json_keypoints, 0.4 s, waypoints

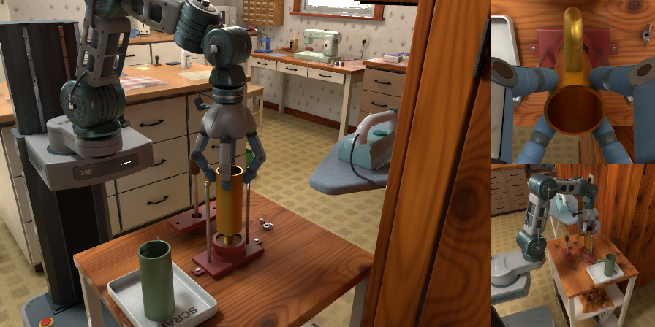R 579 161 210, 1 0 -100, 66 75 0, 50, tips 0 -33 156, 35 0 157, 0 36 157, -34 0 156. Camera 1190 -279 564, -72 57 -40, 62 79 2
{"arm": {"points": [577.7, 161.0, 329.9, 555.4, 134.8, 209.8, 601.7, 187.2, 210.1], "thumb": [0.0, -32.7, 156.0], "index": [34.5, 0.0, 156.8], "middle": [0.0, 36.3, 157.0], "ring": [-34.1, 0.0, 156.5]}}

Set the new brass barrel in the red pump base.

{"arm": {"points": [577.5, 161.8, 323.9, 559.5, 141.4, 203.8, 596.1, 182.5, 204.0], "thumb": [0.0, -6.0, 143.2], "index": [-7.5, 2.0, 132.8], "middle": [0.0, -7.1, 132.5], "ring": [5.9, 2.0, 133.5]}}
